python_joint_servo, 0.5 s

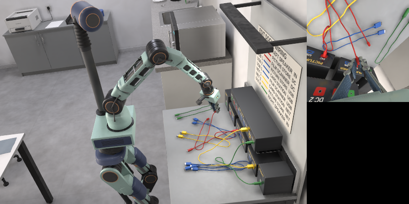R joints 10 40 25 105 -6 20 -32, 583 160 122, 27 28 -92, -71 71 1, 11. Torso joints 396. Base. Camera 313 -1231 1160, -6 83 -55, 99 -2 -13
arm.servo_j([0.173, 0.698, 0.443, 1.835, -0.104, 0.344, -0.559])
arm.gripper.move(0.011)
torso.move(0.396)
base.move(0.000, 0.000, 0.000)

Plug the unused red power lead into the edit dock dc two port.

arm.servo_j([-0.190, 0.494, -0.005, 1.853, -0.036, 0.402, 0.080])
arm.gripper.move(0.000)
